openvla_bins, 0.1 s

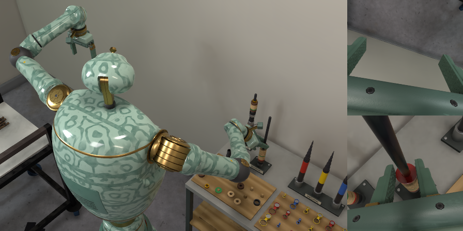R 420 131 1837, 76 35 56, 22 67 -71, 30. L -411 -276 1821, 1 72 69, -84 -37 40, 110. Base. Camera 1536, -1 -72 -69

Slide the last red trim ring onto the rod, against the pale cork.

128 132 132 128 128 128 49 128 128 128 128 128 128 255 128 128 128
